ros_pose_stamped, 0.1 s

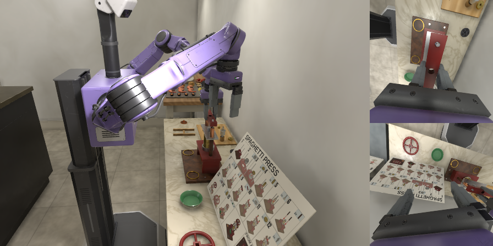R 439 -312 411, 0 0 -100, -41 91 0, 94. L 465 -42 266, 0 0 -100, 100 -2 0, 30. Base. Camera 229 -991 673, 12 90 -41, 99 -12 1
right_pose: {position: {x: 0.4392, y: -0.3120, z: 0.4114}, orientation: {x: 0.207, y: -0.978, z: 0.001, w: 0.001}}
right_gripper: {position: 0.0940}
left_pose: {position: {x: 0.4653, y: -0.0418, z: 0.2665}, orientation: {x: 0.715, y: 0.700, z: 0.002, w: 0.001}}
left_gripper: {position: 0.0299}
base: {forward: 0.0000, left: 0.0000, turn_left: 0.000}

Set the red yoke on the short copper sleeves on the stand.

right_pose: {position: {x: 0.4385, y: -0.3119, z: 0.4117}, orientation: {x: 0.207, y: -0.978, z: 0.001, w: 0.001}}
left_pose: {position: {x: 0.4642, y: -0.0414, z: 0.2539}, orientation: {x: 0.715, y: 0.699, z: 0.002, w: 0.002}}
left_gripper: {position: 0.0000}
